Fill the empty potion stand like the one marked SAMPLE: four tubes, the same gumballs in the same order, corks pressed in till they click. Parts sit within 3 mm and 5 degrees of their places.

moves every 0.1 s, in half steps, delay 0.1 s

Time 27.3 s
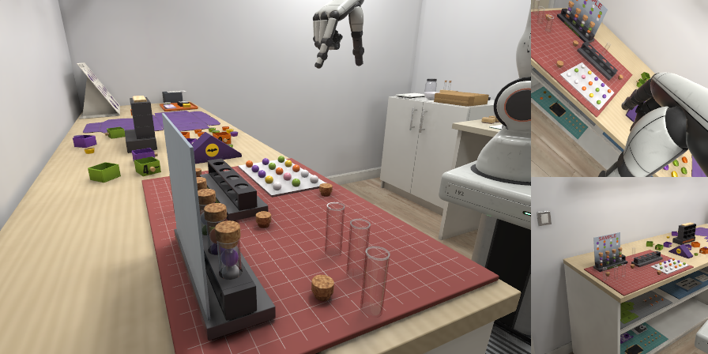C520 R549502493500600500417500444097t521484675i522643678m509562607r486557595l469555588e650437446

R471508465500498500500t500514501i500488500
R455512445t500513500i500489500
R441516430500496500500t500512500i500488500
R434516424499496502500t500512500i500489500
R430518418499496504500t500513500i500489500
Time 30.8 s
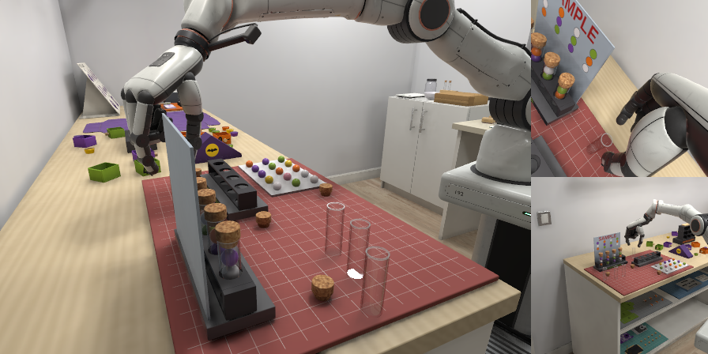C520 R455540387499600498434498425032t521529677i522604678m509562605r486557594l470556585e577480433

R503516497t500505500i500496500
R504526495t500504500i500496500
R503530497t500504500i500496500
R503526499t500504500i500496500
R503518499t499504500i499496500
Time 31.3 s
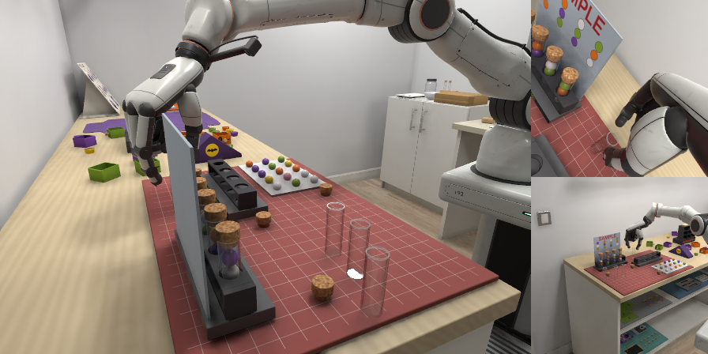C520 R455546387499600498434498425021t522538677i522598678m509561605r486557594l470556585e577480433

R503510499t499504500i499496500
R504504501t500504500i500495500
Rt500504500i500495500
R501498503t500505500i500495500
Rt500504500i500495500
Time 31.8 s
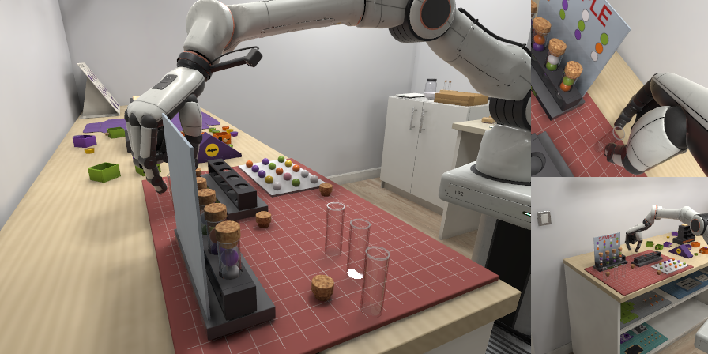C520 R455549386499600498434498425012t521544677i522592678m509561605r486557594l470556585e577479433

Rt500505500i500494500
Rt500500499i500499500
Rt500505498i500495498m500500499r500500499l501500499
Rt501509497i501492497m500500496r500500496l501500496
Rt501512497i501490497m500500495
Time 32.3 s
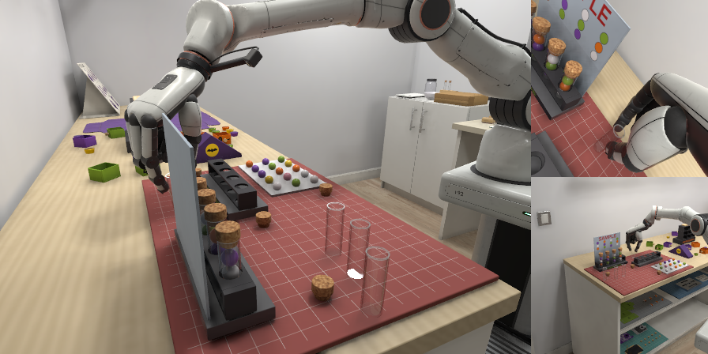C520 R455549387499600498434498425007t521547676i522588678m509562605r486557594l470556585e577479433

Rm500500495r500500496l501501496
Rm500500495r500500496l501501496
Ri502490497m500500496r500501496
R503496499t501511497m500500496r500501496l500501497
R504494499m500500496r500501496l500501497
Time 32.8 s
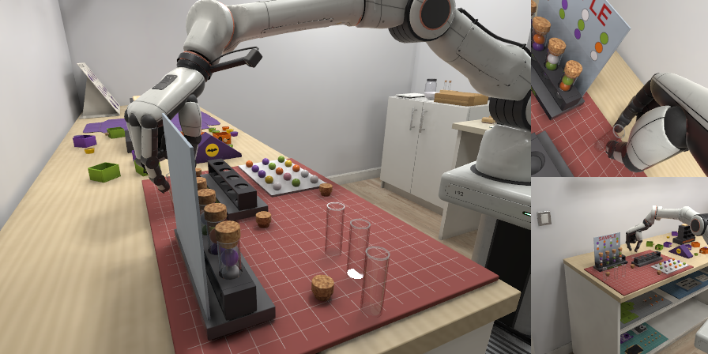C520 R455549387499600498434498425005t521548676i522587678m509562597r486557587l470557578e577479433

Rt501512497i501489497m500500496r500501496l500501497
Rm500500496r500501496l500501497
Rm500501496r499501497l500501497
hold
R502496501m500501498r499502499l500501499
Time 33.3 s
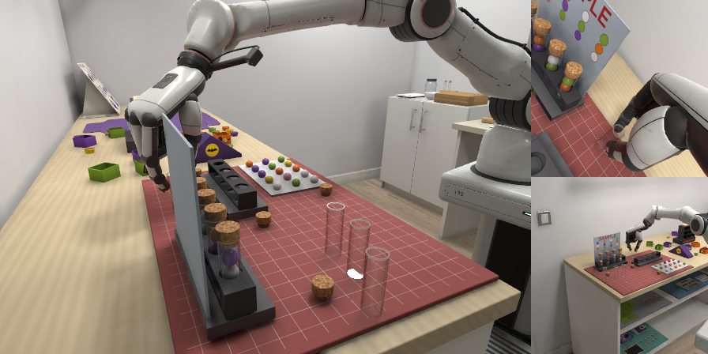C520 R455549386499600498434498425005t521548676i522587678m509563591r486558581l469559573e577479433

R504484501
R507468504500498500500
R523448512500494500500
R545442523500488500500
R567444534500482500500
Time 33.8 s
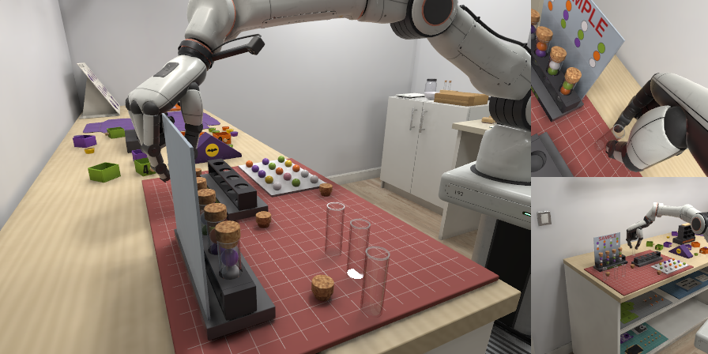C520 R457543388499600498436498424006t521548676i522587678m509564589r485560580l469560572e579476434

R579456541500478500500
R575464539501480498500
R563474531499486496500
R545494523499490496500
R531510514
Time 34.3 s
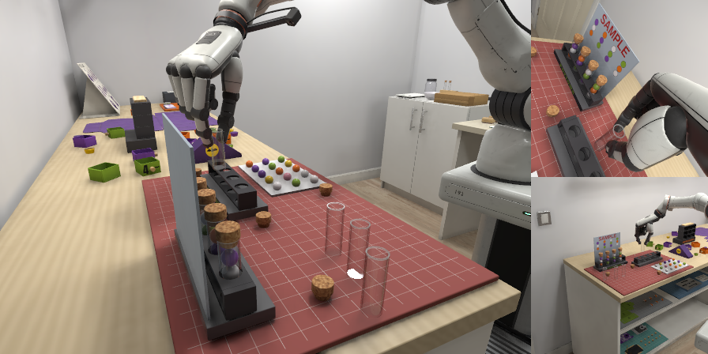C520 R475531397497600498449497414006t521548676i522587678m509564589r485560580l469560572e593459439

R517516506501496496500
R508516502
R504510501501500498500
R502502501
R502496501
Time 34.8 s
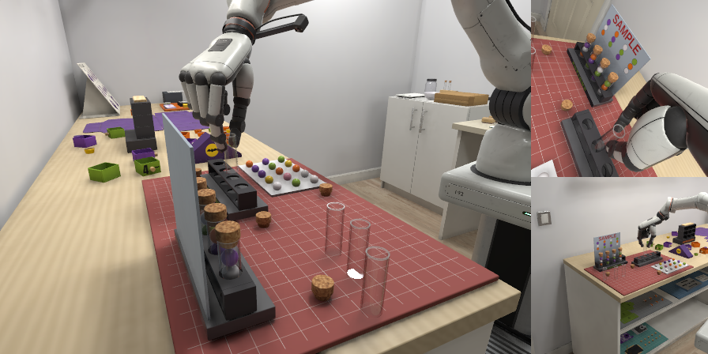C520 R479535399499600498451498413006t521548676i522587678m509564589r485560580l469560572e595458440

hold
hold
R505502504493500502500
R508506509489500503500
R506508508491500503500
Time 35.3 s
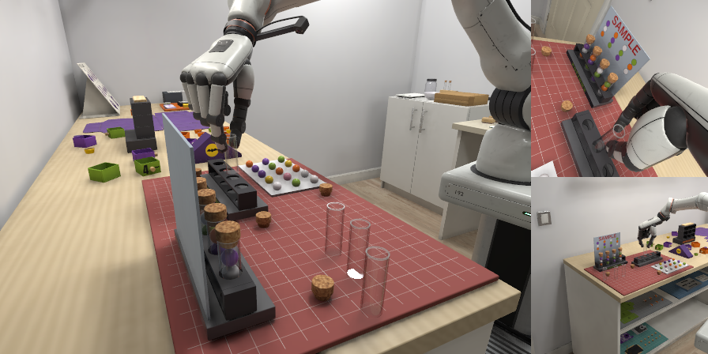C520 R480535399498600495451495413006t521548676i522587678m509564589r485560580l469560572e595457441

R503508503
R503510499
R503510499
R502510501
R502508501
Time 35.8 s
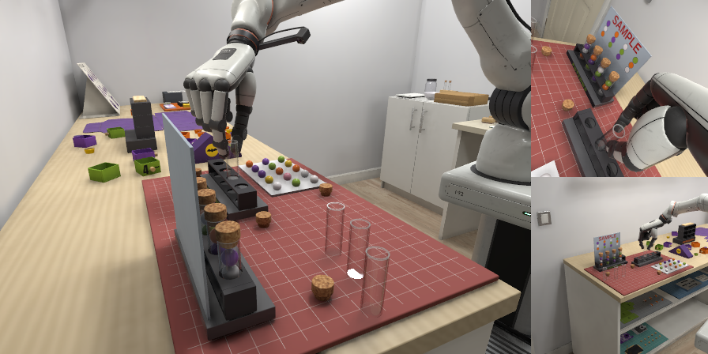C520 R480538400497600492452491413006t521548676i522587678m509564589r485560580l469560572e595457442

R502508501
R502510501
R502510501
R502510501
R504510501
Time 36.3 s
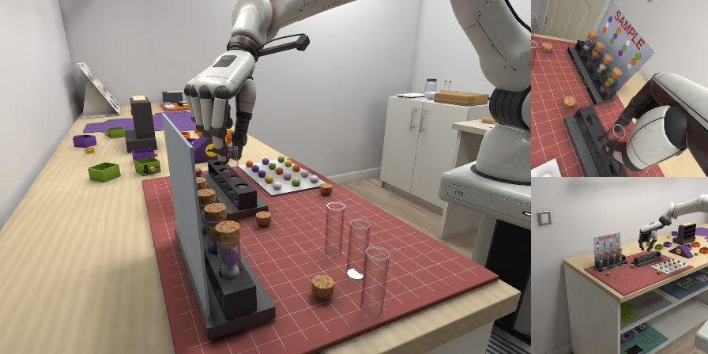C520 R480541400497600492452492413006t521548676i522587678m509564589r485560580l469560572e595457442

R504510501
R502508501
R502508501
R503506499
hold
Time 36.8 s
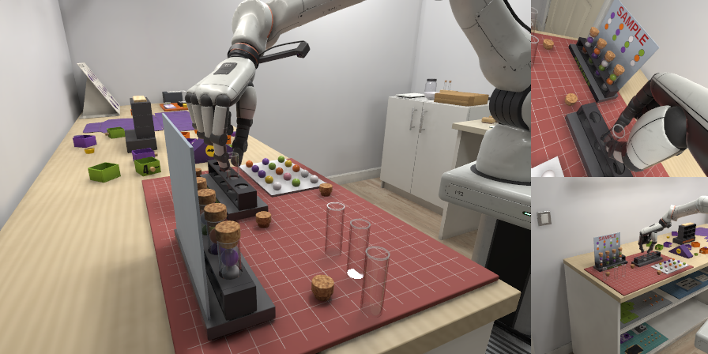C520 R480544400497600492452492413006t521548676i522587678m509564589r485560580l469560572e594458442

hold
R502496501
Rt501510497i502491497r500501499
Rt500504499i500496499
R502496501t500499500i500501500r500499500
Rt500499500r500499500
Rt500498500i500502500
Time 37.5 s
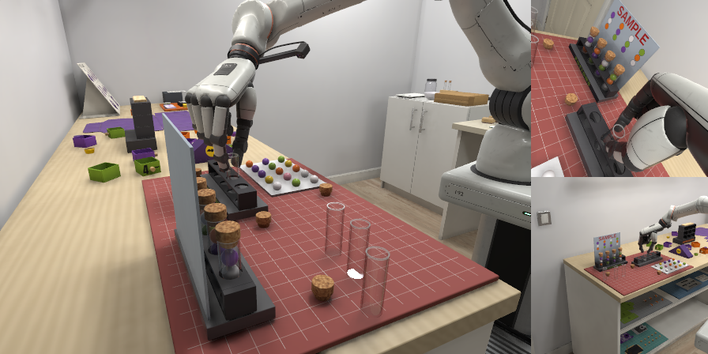C520 R480544400497600492452491413008t521547677i522589678m509564589r486560580l469560572e594458442

R502490501t500498500
R502478501t500495500i499504500m500500501r500500501l500500501
R504460499t500489500i499510500m500500503r500500505l500499502
R508450496t500485500i499514500m500498510r500499505l501497507
R519446481i500510500m500499507r500498510l502497509
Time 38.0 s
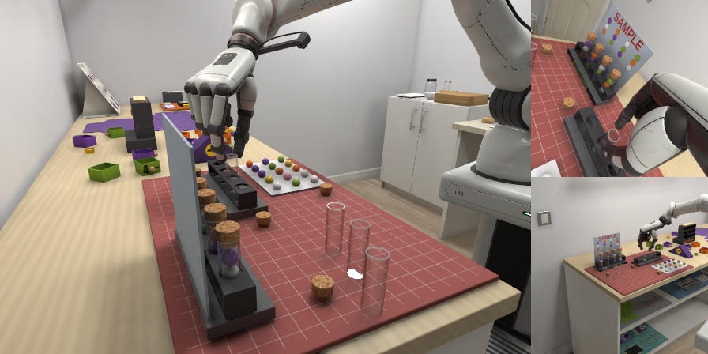C520 R480538400497600492451491413021t521538677i521597678m509563592r486559583l468559574e595457442

R533450464503500499500m500497507r500498507l501499505
R550466443m499500507r500499506l500500503
R561484429503500499500m499500507r500500503l500500502
R567494423m500500503r500500503
R568496421503500499500m500501502l501500502
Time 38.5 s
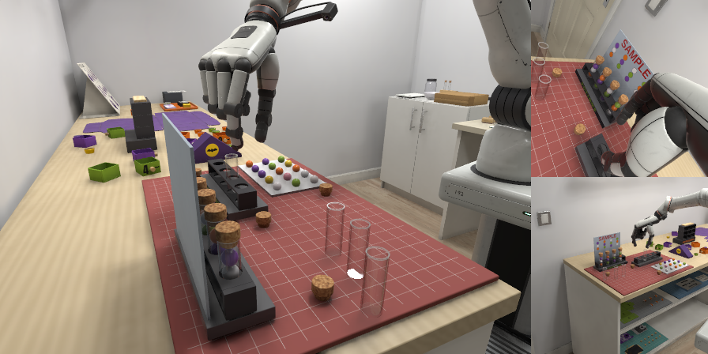C520 R492530386498600494451493413032t521529677i521605678m509561604r486557593l469556583e605451438

R570496422504500499500m500501501l501499501
R570498422l501499501
R568496421503498499500
R568496421
R560504431
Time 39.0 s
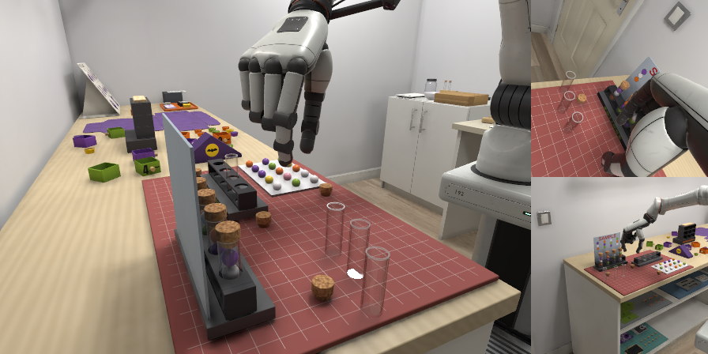C520 R510529363498600497451497413033t521529677i521605678m509562605r486557594l470556584e617445433

R555516442500500500500
R536528459
R522536478501500498500
R509534492
R503522499
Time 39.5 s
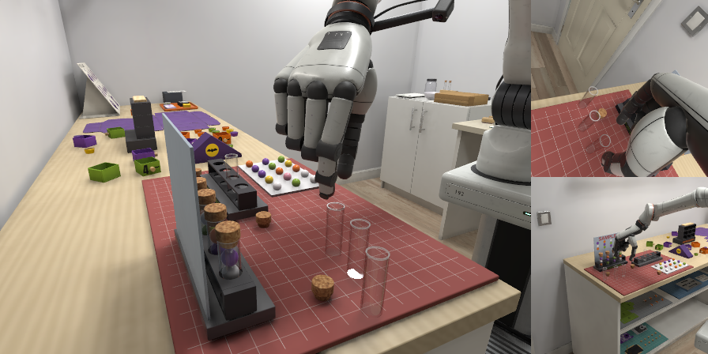C520 R520536351499600499451498413033t521529677i521605678m509562605r486557594l470555584e622443430

R502508501
R501500503
R501498503
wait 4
R501498503
hold
hold
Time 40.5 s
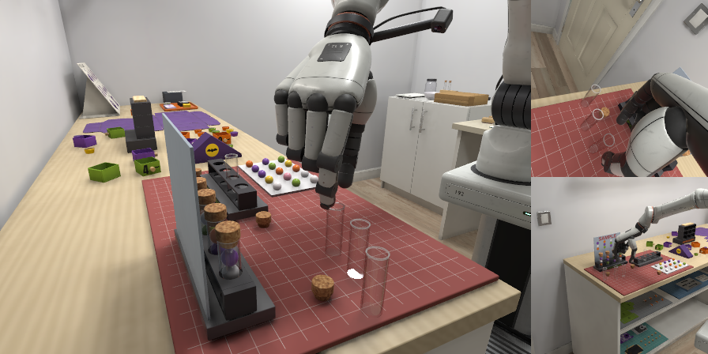C520 R520539351499600498451498413033t521529677i521605678m509562605r486557594l470555584e621444429

R501502503t500502500i500498500
R501510503t500505500i500495500
R501520503
R502526501t500504500i500495500
R502526501t500504500i500495500
R501522503t500504500i499495500
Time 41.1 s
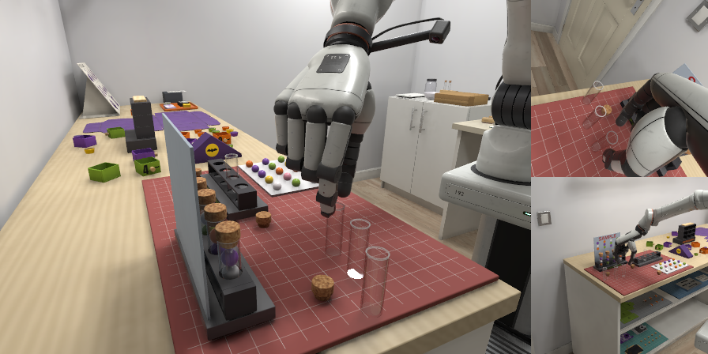C520 R520543351499600498451498413026t521534677i522600678m509562605r486557594l470555584e620444429

R501514503t500504500i499495500
R501508503499500502500t500504500i500494500
Rt500504500i500494500
Rt500504500i500494500
Rt500504500i500494500
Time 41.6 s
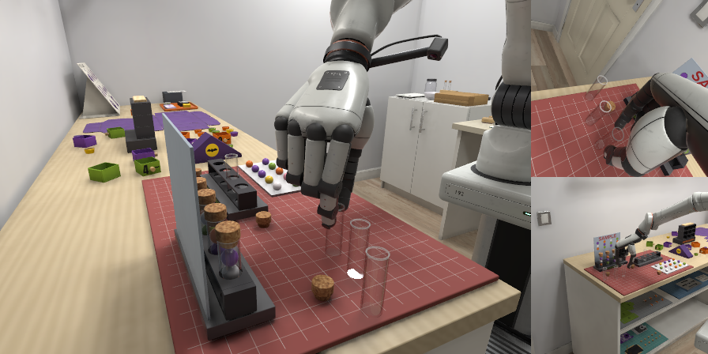C520 R520547351499600498451498413016t521540677i522592678m509562605r486557594l470555584e619445428

Rt500504500i501493500
Rt500504500i501493500
Rt500501499i500497499
Rt501506498i501494497m500500498r500500498l500500499
Rt501511497i502490496m500499495r500500496l500500496
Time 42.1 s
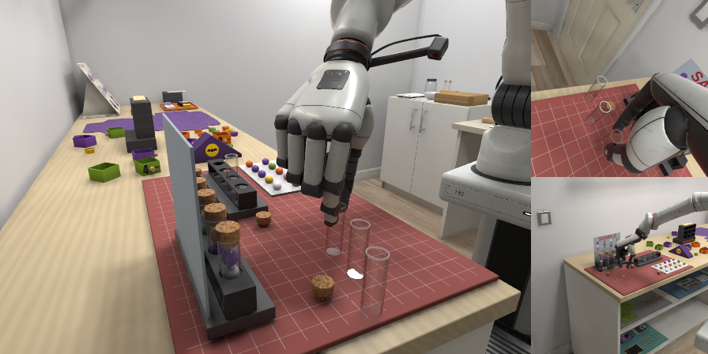C520 R520547351499600498451498413009t521543677i522585679m509562605r486557594l470555584e619445428

Rt501514496i502488496m500500495r500500496l501501496
Rt501513497m500500495r500500496l501501496
R500496500m500500496r500500496l501501497
R500484500m500500496r500500496l501501497
R499470504m500500496r500501496l500501497
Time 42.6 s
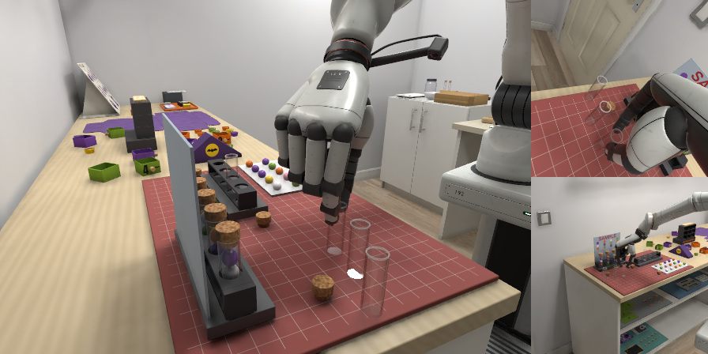C520 R520547351499600498451498413007t522545676i523584678m509562599r486557588l470557579e619445428

R489448515m500500496r500501496l500501497
R474438529m500500496r500501496l500501497
R452446550503500499500m500500496r499501496l500501497
R434464567503500497500m500501496r499501497
R425474574503500497500
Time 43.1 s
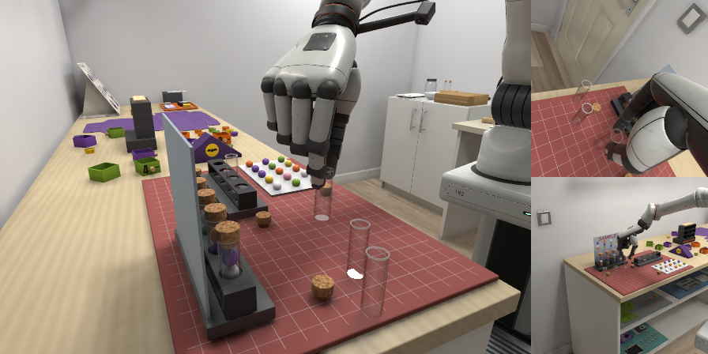C520 R514534357498600499451498413007t522545676i523584678m509563592r486558582l470558574e619444431

R425476576m500501498r500502499l500501499
R425476574503500499500
R428480573
R436484565503502499500r499502499
R447492554503502499500
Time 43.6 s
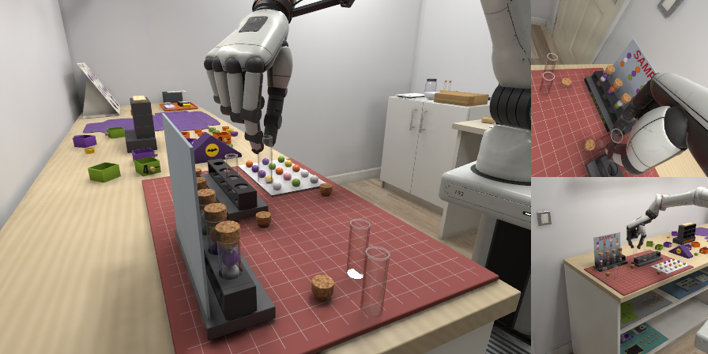C520 R493528378501600501452501412008t522545676i522584678m509564589r486560580l469560572e605451434

R465510537
R481528521502500501500
R493528508
R499518502
R502506501
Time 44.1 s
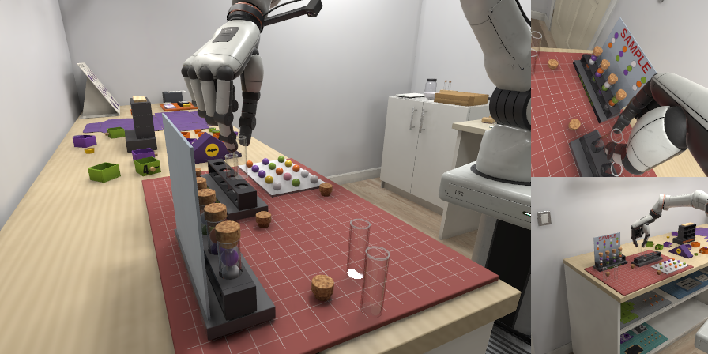C520 R484532387502600502451502413008t522545676i522584678m509564589r485561579l469560572e597456435

R502500501
hold
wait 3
R504498499
hold
hold
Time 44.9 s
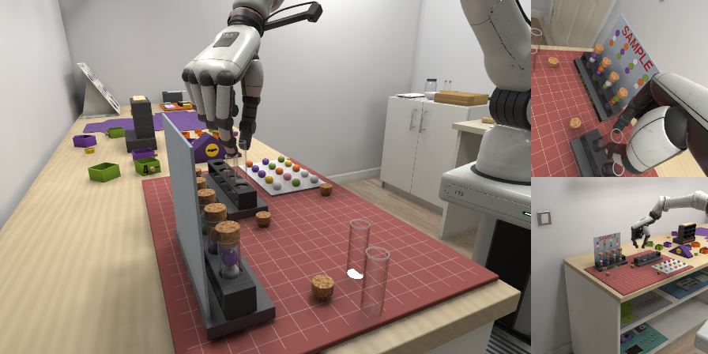C520 R485533387501600502451502413008t522545676i522584678m509564589r485561579l469560572e597456435

hold
R502500501
R502502501
R501506503499500502500t502512497i501489497
R501508503
R502508501
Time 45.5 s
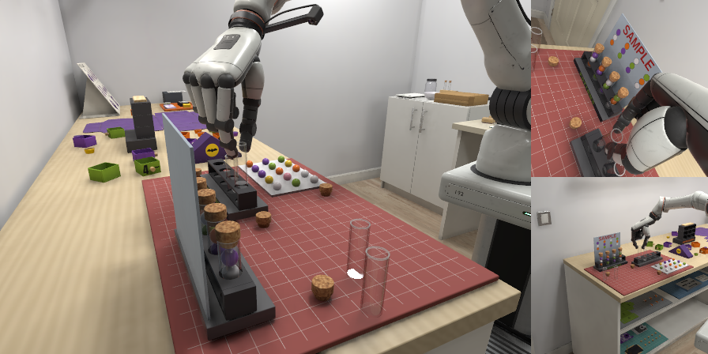C520 R485534387501600502451502413008t522545676i522585678m509564589r485561579l469560572e598456435

R502510501
R502510501
R502510501
R502508501
R502510501
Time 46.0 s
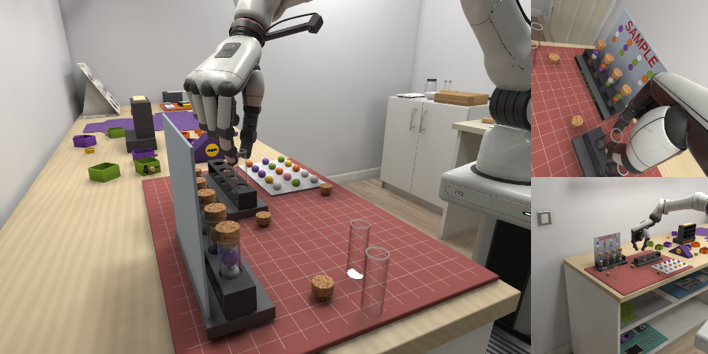C520 R485537387501600502451502413008t522545676i522585678m509564589r485561579l469560572e597456435

R502510501
R502510501
R502508501
R502508501
R502508501
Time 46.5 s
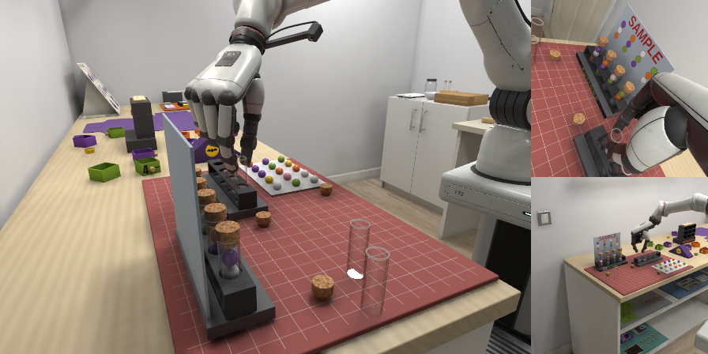C520 R484541387501600502451502413008t522545676i522585678m509564589r485561579l469560572e597457435

R502510501
R502508501
R502504501
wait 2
Rt501506498i501494498
Rt501500500i500499500
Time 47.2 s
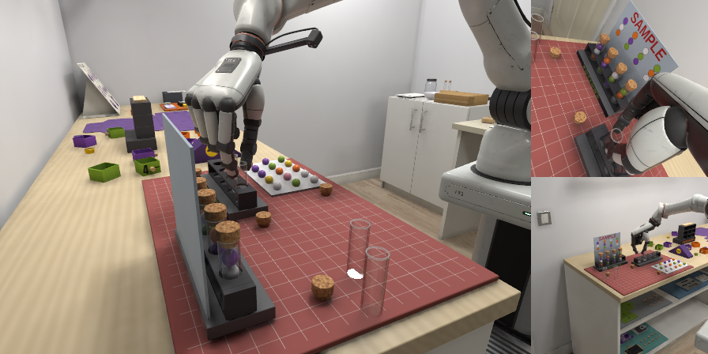C520 R484543387500600502451502413008t522545676i522585678m509564589r485561579l469560572e596457435

R502498501t500499500i500501500
R502496501t500499500i500502500
R502488501t500498500i500502500
R504476501t500498500i500503500
R504458499t499492500i499510500m500498504r500498505l501498504
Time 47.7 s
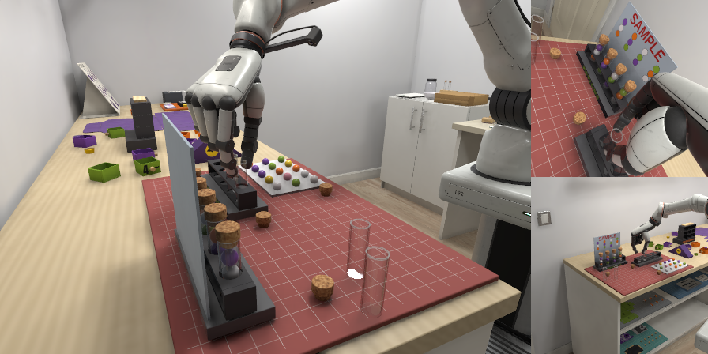C520 R485541387501600502451502413012t522542676i522587678m509564589r485561579l469560572e596457435

R506446494t499487500i499514500m500496506l500499505
R520446477t499488500i499513500m500499510r500497509l500498504
R536456459t500494500m500500507r500499506l501497505
R553470440m500501508r500500505l502497505
R565490429499500502500m500500506r500500503l501500503
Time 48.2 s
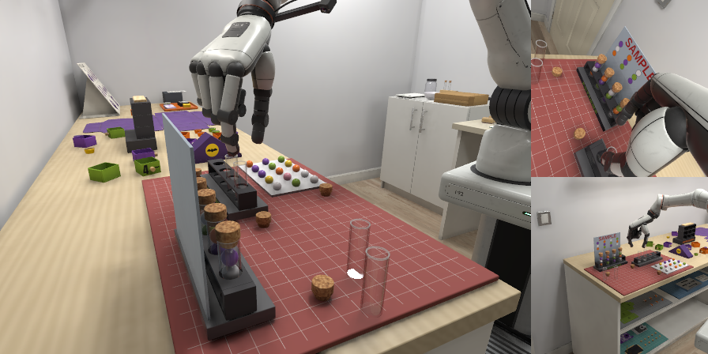C520 R490529380500600502451502413032t521529676i521604678m509561600r486558589l469556579e601453434

R570500422497500501500m500500503r500500503l501500503
R569500424m499501502
R567500423498500499500r500499502l500500503
R567498423496500501500l500500502
R570498422m500500501
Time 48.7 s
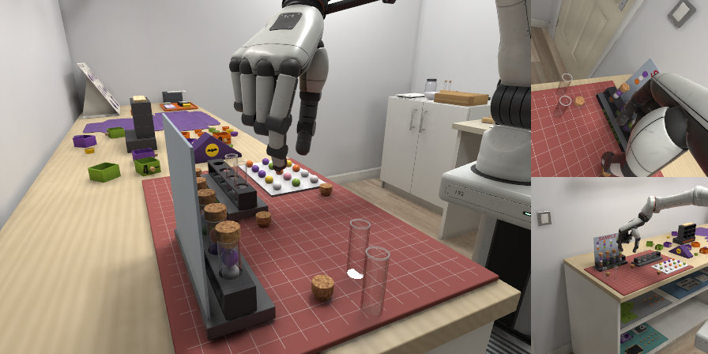C520 R508529359500600501451500413033t521529677i521604678m509562605r486557593l470556584e614447430

R569500426
R560510433497498501500
R550520443
R533532463
R519540481
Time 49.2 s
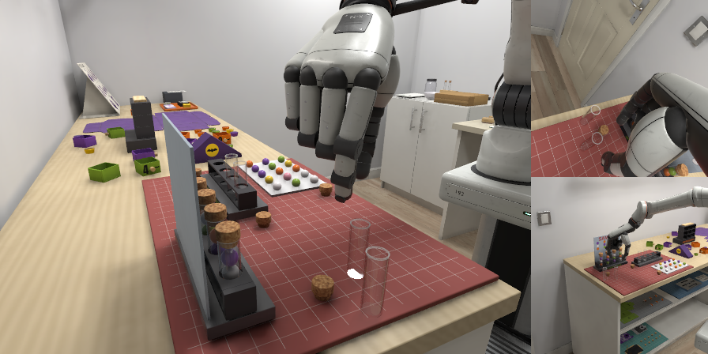C520 R524532340498600499451499413033t521529677i521604678m509561605r486557594l470555585e622444427

R508532494
R502518501
R501506503
hold
hold
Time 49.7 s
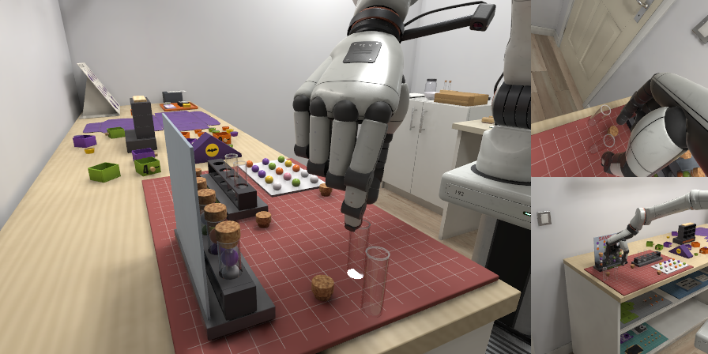C520 R525539338499600499451498413033t521529677i521604678m509561605r486557594l470555585e621445425

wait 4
R501498504
hold
hold
hold
R500502500t500505500i500494500
R499510502
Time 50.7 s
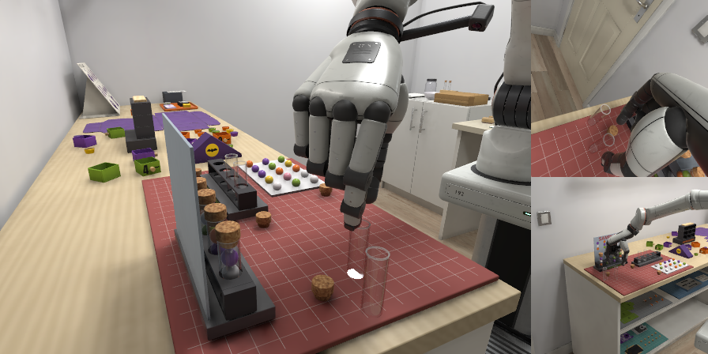C520 R525539338499600499451498413033t521529677i521604678m509561605r486557594l470555585e621445425

R501520503t500505500i500494500
R501526503t500504500i500493499
R501524503i500493499
R501522503t500504500i500494500
R501516503t500504500
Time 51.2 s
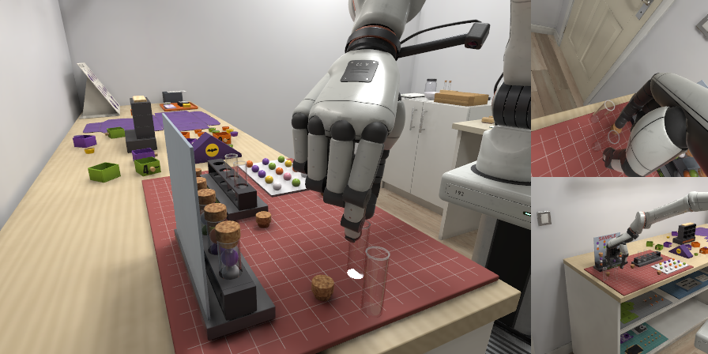C520 R525544338499600499451498413021t522536677i522595678m509561605r486557594l470555585e620446424

R501508503t500504500i500496500
Rt500504500i500494500
R501498503t500504500
Rt499504500i500495500
Rt499504500i500494500
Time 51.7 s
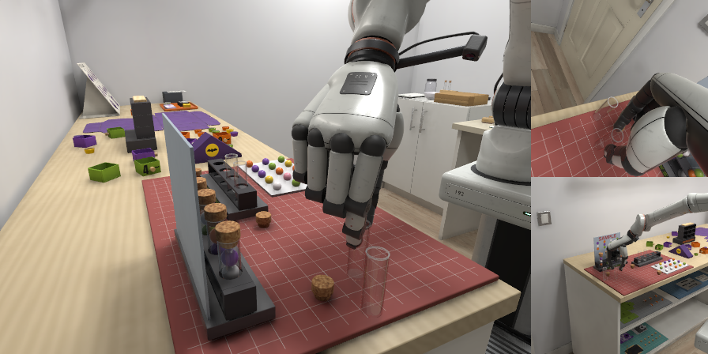C520 R525547338499600499451498413011t522542677i522587678m509562606r486557594l470555585e619446424

R502498501498500499500t500505500i500497500
Rt501504499i501495498m500500499
Rt501508497i501491496m500500496r500501496l501501497
Rt501512496i502487495m500499495r500500496l501501496
Ri502489497m500500495r500500496
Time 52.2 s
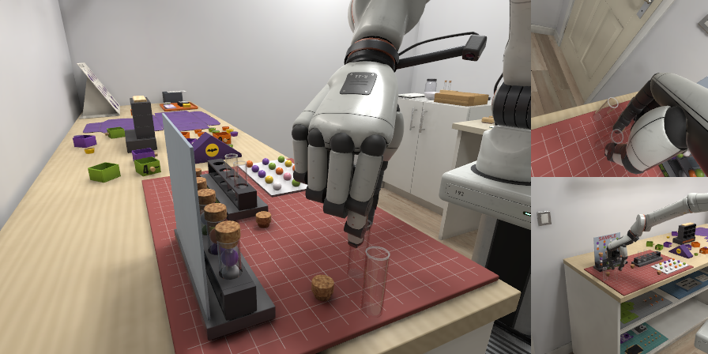C520 R525547338499600498451498413008t521544677i522584678m509562604r486557593l470556584e619446424

Rt501513497m500500495r500500496l501501496
R501496503m500500496r500501496
R501486503m500500496r500501496l501501497
R499470504i501488496m500500496r500501496l500501497
R492446512
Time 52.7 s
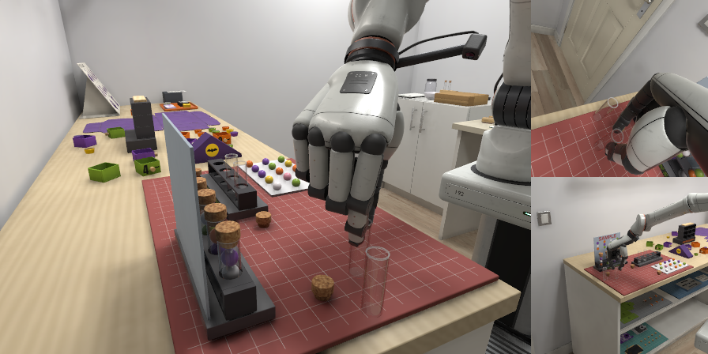C520 R525546338499600498451498413007t521545676i523584678m509562597r486558586l470558578e619446424

R484430524m500500496r500501496l500501497
R470434547
R455448567503500499500m500501496r499501497l500501497
R444464581
R440474586503500499500m500501497r499502499
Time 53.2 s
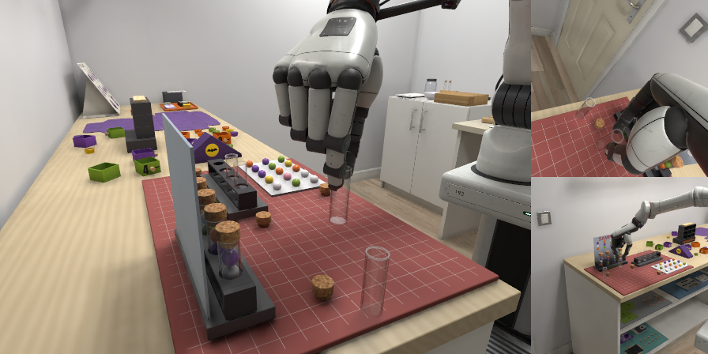C520 R518531348499600498451498413008t521545676i522584678m509563591r486559581l469559573e621444429

R440478588
R440478588503500499500
R440478586
R438478585503500499500
R441478584504500499500
